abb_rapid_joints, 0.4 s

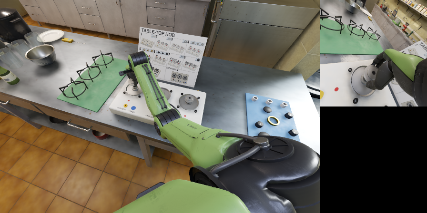R joints 41 -1 73 -78 -2, 689 -143 128, 0 0 -100, 100 4 0, 50, tips 15 14 124, 24 79 126, 6 78 125, -10 43 56. Torso joints 807. Base. Head -26 54. Camera 116 -32 672, 52 -25 -81, -44 -90 0
MoveAbsJ [41.1,-1.1,73.4,-77.5,-1.6], vmax, fine, tool0;
g_MoveTo 49.7;
Set_thumb [15.1,14.2,124.2];
Set_index [23.7,79.4,125.6];
Set_middle [5.6,78.4,125.1];
Set_ring [-10.0,42.9,55.8];
Set_torso [806.9];
Set_base [0.0,0.0,0.0];
Set_head [-25.9,54.5];

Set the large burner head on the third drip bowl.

MoveAbsJ [40.3,-1.1,72.9,-76.3,-1.2], vmax, fine, tool0;
g_MoveTo 35.0;
Set_thumb [17.3,49.2,114.3];
Set_index [21.9,60.5,122.3];
Set_middle [6.1,60.6,120.1];
Set_ring [-10.0,43.0,55.8];
Set_head [-25.8,54.5];
